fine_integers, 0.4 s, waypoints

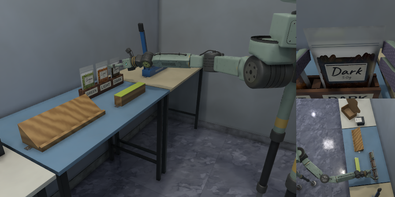R 992 -422 138, 95 -21 -25, -22 -97 -3, 102. Base. Camera 377 769 484, 29 -87 -40, -95 -32 0
99160,-42228,13837,23791,-2983,18548,10191,0,0,0

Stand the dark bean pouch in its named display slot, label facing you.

98074,-41886,14316,23790,-2984,18552,10552,-3,-9,0
